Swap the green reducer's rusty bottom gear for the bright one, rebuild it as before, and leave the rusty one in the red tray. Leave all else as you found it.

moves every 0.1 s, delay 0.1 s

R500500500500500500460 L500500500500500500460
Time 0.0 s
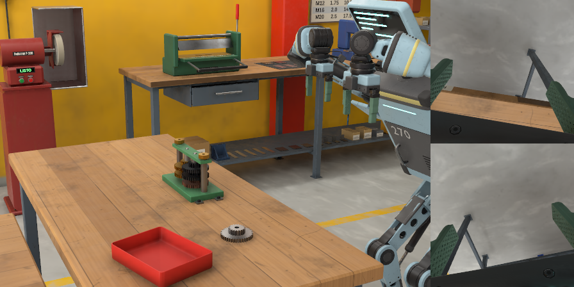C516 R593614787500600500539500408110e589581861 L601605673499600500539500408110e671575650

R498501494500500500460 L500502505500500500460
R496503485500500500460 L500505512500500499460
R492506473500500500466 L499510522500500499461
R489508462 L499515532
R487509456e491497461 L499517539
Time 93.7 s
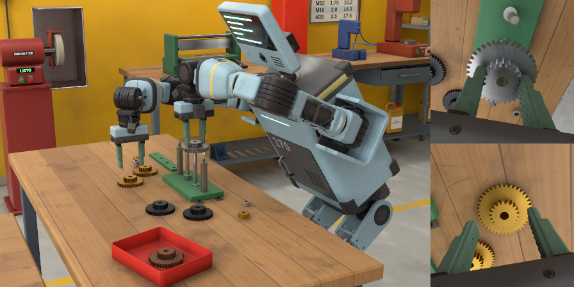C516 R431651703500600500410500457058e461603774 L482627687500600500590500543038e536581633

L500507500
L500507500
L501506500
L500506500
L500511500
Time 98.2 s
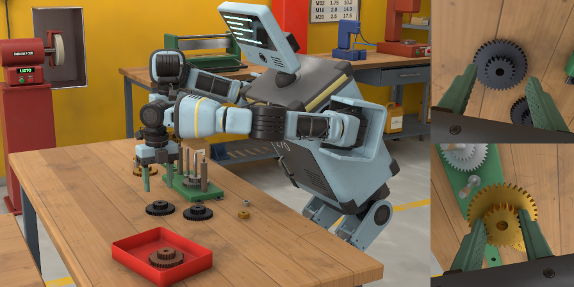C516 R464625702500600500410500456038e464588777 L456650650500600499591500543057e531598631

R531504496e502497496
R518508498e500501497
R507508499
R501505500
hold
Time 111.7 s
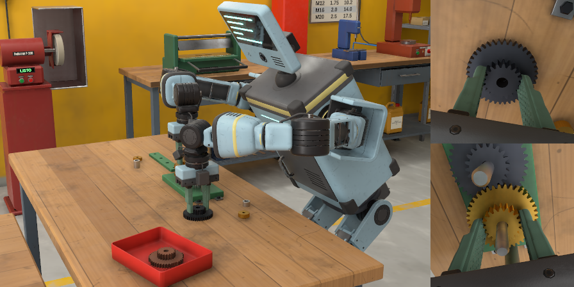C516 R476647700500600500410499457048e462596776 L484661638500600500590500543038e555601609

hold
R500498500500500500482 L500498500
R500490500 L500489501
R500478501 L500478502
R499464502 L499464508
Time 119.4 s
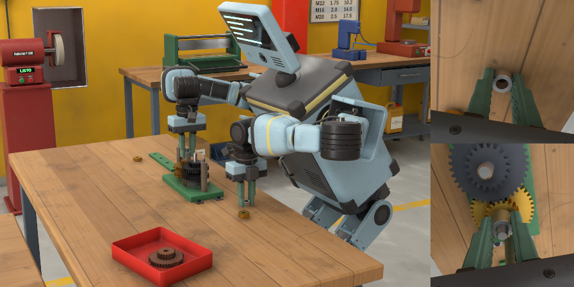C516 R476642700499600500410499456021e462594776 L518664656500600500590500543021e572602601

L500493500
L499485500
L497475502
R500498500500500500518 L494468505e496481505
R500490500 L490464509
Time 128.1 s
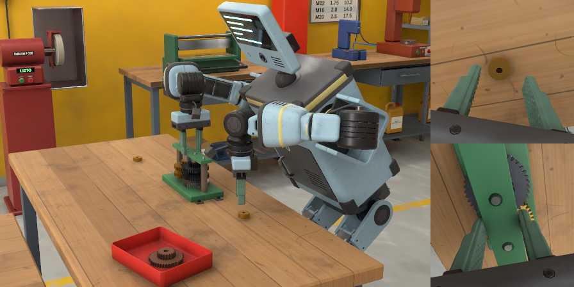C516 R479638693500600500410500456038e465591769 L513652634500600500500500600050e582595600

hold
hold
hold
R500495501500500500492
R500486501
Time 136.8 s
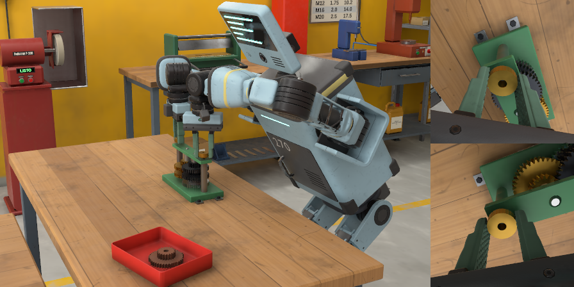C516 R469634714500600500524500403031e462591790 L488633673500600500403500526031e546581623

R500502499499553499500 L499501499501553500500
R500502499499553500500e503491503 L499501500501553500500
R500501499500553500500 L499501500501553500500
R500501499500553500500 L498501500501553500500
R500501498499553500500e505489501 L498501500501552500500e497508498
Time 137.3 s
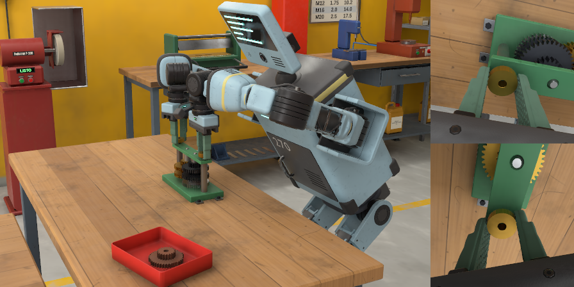C516 R469634715500600500431500428031e463586791 L489633673501600499470501595031e544587621

R500501498499553500500 L498500500501552500500
R500501498500553500500 L498500501502553500500
R499501498500552500500e505489500 L498500501502553500500
R499501498499553500500 L498500501502553500500
R499501498499553500500e506487500 L499501501502553500500e499507499
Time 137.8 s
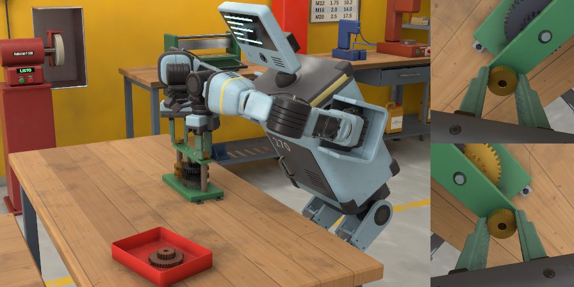C516 R469634715500600501402500518031e466580791 L488633672501600499563501577031e543592621

R499501498499553500500 L499500501502553500500
R499501498499553500500 L499500501501553500500
R498501498500553500500e508487499 L499500502501553500500e497505499
R498501499500553500500 L499500502501553499500e502495500
R498501499499552501500 L500500502501552499500
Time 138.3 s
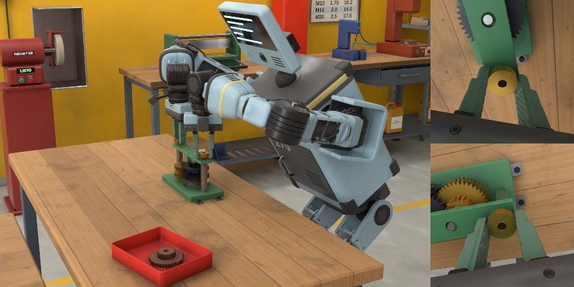C516 R469634715500600501453500588031e469573791 L488633672499600499600501499031e542596620

R498501499500551501500e505492499 L500500501501551499500
R498501499500551500500e502497499 L500500501501551499500e499504500
R498501500500551500500e501499500 L500500501501550499500e502495500
R498501500500551500500e500500500 L500500501501550499500
R498501500500550500500 L500500501501550500500
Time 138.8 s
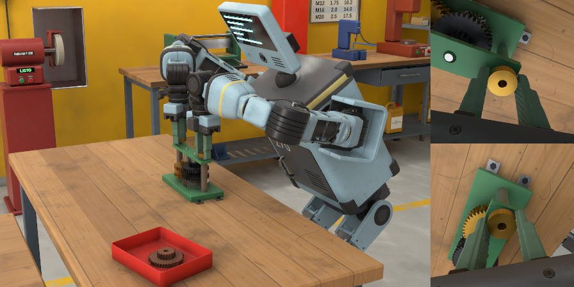C516 R469634714501600500555499584031e472569791 L488633673499600500547500412031e542595620

R498499500500535500500 L501498501501535500500
R499496500500515500500e500500501 L501496501500515500500
R499495501e497504501 L501495501
hold
hold
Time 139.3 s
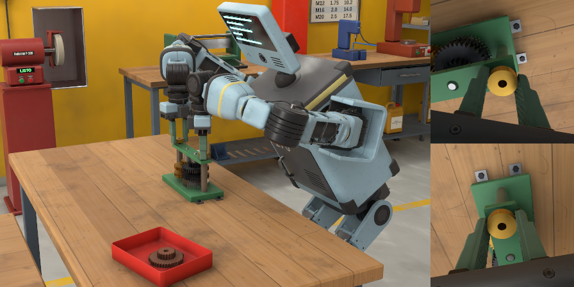C516 R469634714501600500588499547031e472569791 L488633673500600500498500400031e542596620

R499496500500500501511 L501495500500500500511
hold
hold
hold
L499501500500499499500
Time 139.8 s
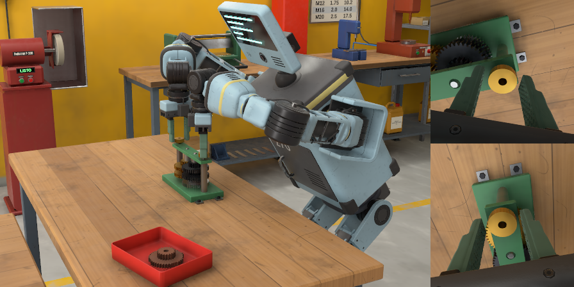C516 R469633714500600500588500547042e472569791 L488632673499600500498500400042e542596620

R500500500500484500500e492513502 L500501500500483500500e502495500
R500500501500462500500e485525502 L500501500500462500500
R500501501500450500500e484528501 L500500500500450500500
R499501500500446500500 L500500500500447500500
R500501500500446500500 L500500500500447500500
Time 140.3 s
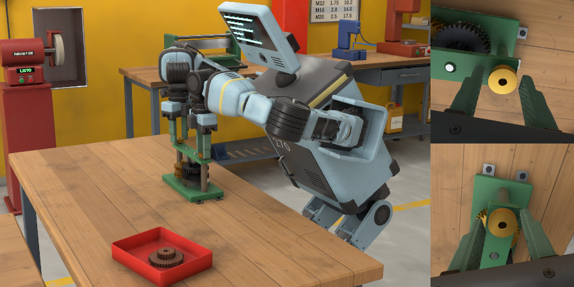C516 R469633714500600500557500582042e467577792 L488632673500600500544500410042e543593620

R501500500500447500500 L500501500500447500500
R500500500500446501500 L500500500499447500500e503489502
R500501500500446501500 L500500500499447500500
R500501500500447500500e498505499 L500500500500447500500
R500500500500448500500 L500500500500448500500
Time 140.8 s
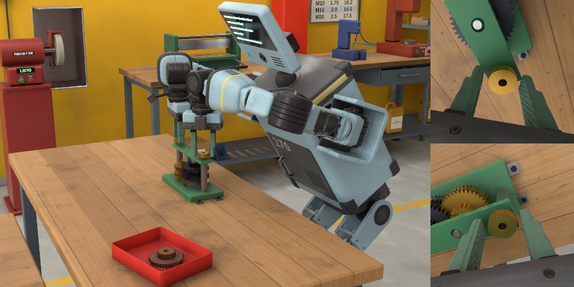C516 R469633714500600500459500591042e464585791 L488632673500600499599500490042e544588621

R500500500500448500500e498505499 L500500500500449500500e504489502
R500501500500447500500 L500500500499448500500
R500500500500447500500 L500500500499447500500
R500500500500446501500 L500500500500446500500
R500501500500446501500e498508499 L500500500500446501500e505488503
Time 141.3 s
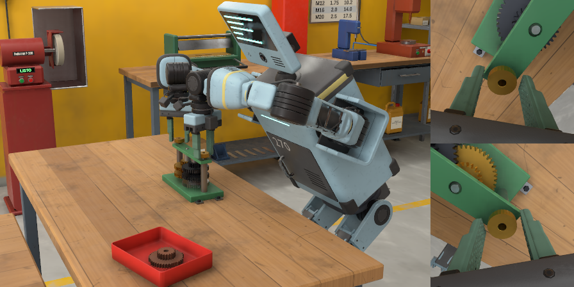C516 R469633714500600500401500516042e462589790 L488632673501600499563500578042e545583622

R500501500500446500500 L500500500499447500500
R500500500500446500500 L500500500499447500500
R500500500500446500500e498507498 L500500500500447500500e504488504
R500501500500446500500 L500501500500447500500
R500501500500447500500 L500501500499447500500
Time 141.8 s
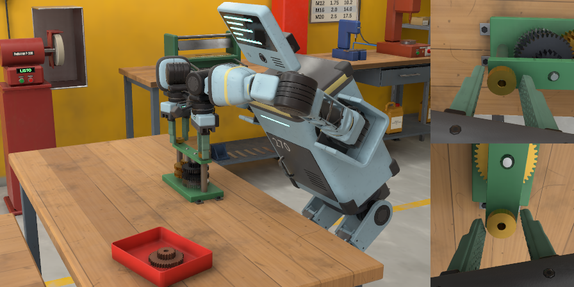C516 R469634714500600500436500423042e461593790 L488632673500600500467500594042e548577624

R500501500500447500500 L500500500499447500500e504486507
R500500500500446500500 L500499501500446500500
R500500500500446501500e499505498 L500500500500446500500
R500500500500446501500e501496499 L500501500500447500500
R500500500500446500500e501495502 L500500500500447500500
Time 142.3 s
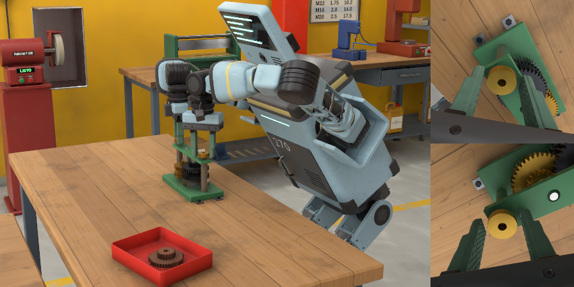C516 R469634714500600500531500405042e460598789 L488633673500600500402500522042e550570627

R500500500500446500500 L500500500499447500500
R500501500500460500500 L500500500499461500500
R500501500500482500500 L500500500500483500500
Re501496500
R500500500500500500460 L500500500500500500460e501497502
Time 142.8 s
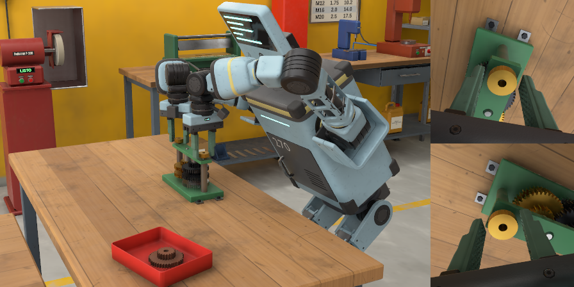C516 R469634714500600500589499454042e460598789 L488633673500600500414500449042e552564631

R500499501500501500460 L501500500500500500460
R500500501500501500468 L500500501500500500465
L500500500
hold
R500500501500514500500e502490502 L500500500500514500500e496514490
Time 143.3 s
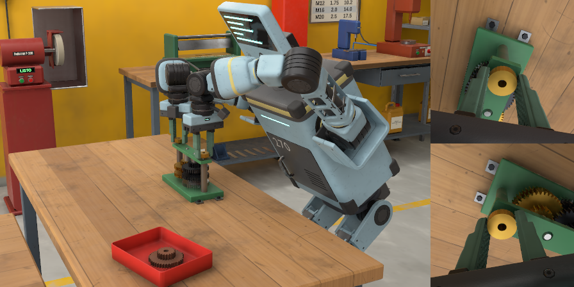C516 R469634714500600499589499454030e460597789 L488633673500600500414500448030e552564632

R500500501500536500500e504483504 L500500501500537500500e490532479
R500500501500550500500 L500500500501550500500e488539478
R500500501500554500500 L500500500501553500500
R500500500500554500500 L500500500501554500500
R500499500500554500500e503490501 L500500500500554500500
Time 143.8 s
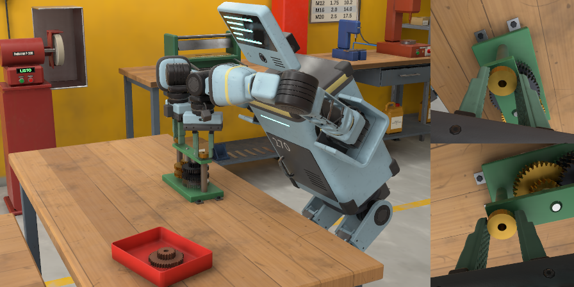C516 R469634714500600500532500405030e461592790 L488633673500600500402500522030e548577624

R500499500500554499500 L500500500500554500500
R500499500500555499500e504488502 L500500500501554500500
R500499500500553500500 L500500500501553500500
R500499500500552500500 L500500500500552500500e497507499
R500499499500552500500e502496500 L500500500500552500500e499503499
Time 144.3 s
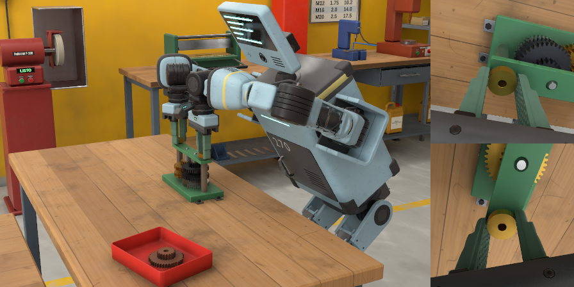C516 R469634715500600500437500423030e463586791 L488633673500600500467500595030e546584622

R500499499500553500500 L500500500501553500500
R500499499500554500500 L500500500501554500500
R500499499500554500500e505489501 L500500500501554500500e497507498
R500499499499554500500 L500500500501554500500
R499499499499554500500 L500500500501554500500
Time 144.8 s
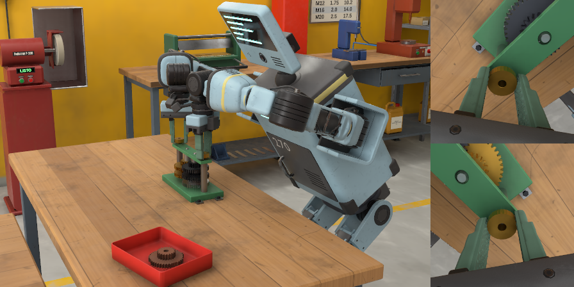C516 R469634715500600500401500513030e465582791 L488633673500600499563501578030e544587621

R499499499500554500500e506487500 L500500500501554499500
R499499499500554500500 L500500500500554499500
R499499499499554500500 L500500500500554500500
R499499499499554500500e507487500 L500500500500554499500e498507500
R499499499499554500500 L500500500501554499500
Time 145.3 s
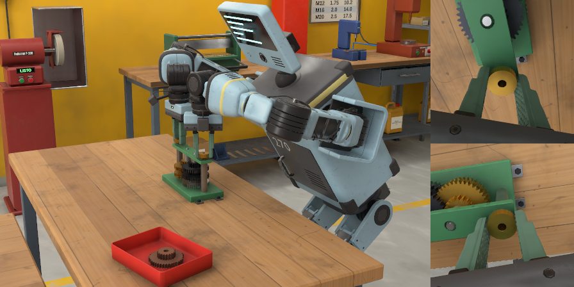C516 R469635715500600501459499591030e467576791 L488633673499600499599501487030e543593620

R499499499499554500500 L500500500501554500500
R499499499499554500500e509485499 L500500500500554500500e498506500
R499499499499554500500 L499500500500553500500
R499499500499554500500 L499500500501554500500
R499499500499554500500 L500500500501554500500e501497500
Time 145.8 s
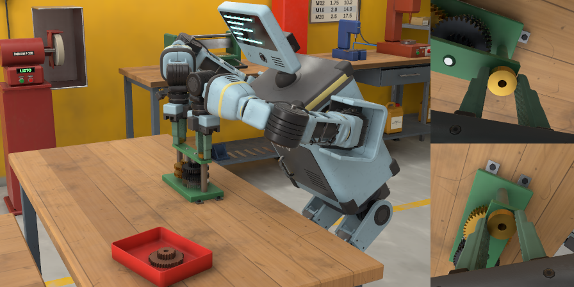C516 R469635714500600501557499582030e472569790 L488633673500600500541500409030e541597620

R499499500500541500500 L500500500500542500500
R499499500500520500500 L500500500500520500500
hold
hold
R499499500500500500512 L500500500500500500512
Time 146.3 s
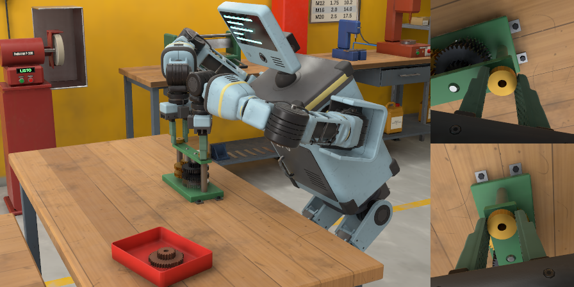C516 R469635714501600500589499546030e475565790 L488633673500600500493500400030e541597620

hold
hold
hold
R500500500500495500500 L500500500500496500500
R501500500500476500500e486520503 L500500500500477500500e502493500
